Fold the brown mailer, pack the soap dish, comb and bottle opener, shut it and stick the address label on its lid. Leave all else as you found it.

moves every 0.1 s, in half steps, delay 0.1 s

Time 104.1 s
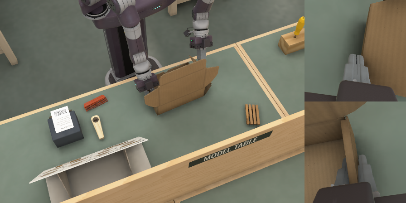C558 R482841454524582447409500458013e456727499 L537828499504577436414470458000e541716529

R498506504496502498500 L482502486489502521500
R499510506495502496500 L473504473478502541500
L496500474477502542500
R499510506 L530492482480500535500
L547486483484500528500
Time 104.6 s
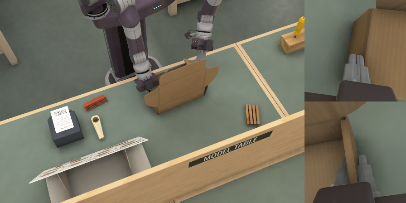C558 R482841454524582447409500458013e456727499 L536829494486567427425445464000e548721530

L546484479488500523500
L542484473489500519500
L538482473491500516500
L525488483496500509500
L509494495498500504500
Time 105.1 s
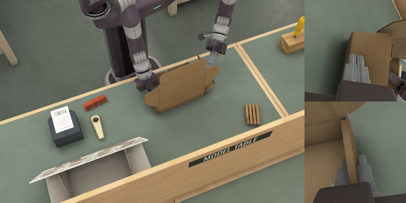C558 R482841455524581447409500458013e456727500 L547825488474556421437428470000e558724538

L500498500
hold
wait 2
L496498500
L495498502
hold
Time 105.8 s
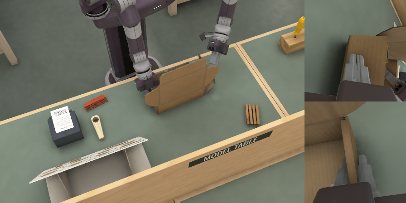C558 R482841455524582447409500458013e456728500 L547824487474555421437428470000e559724538

hold
hold
L499500502500500500540
hold
L498498499
hold
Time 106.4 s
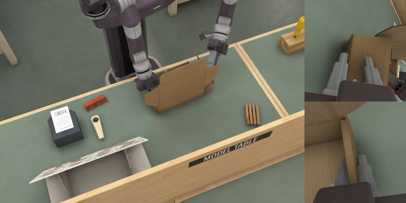C558 R482841455524582448409500458013e456728500 L547824488474555421437428470039e559724538

L491508496
L481526489
L468524484502500495500
L459504478507500484500
L453492477513500475500
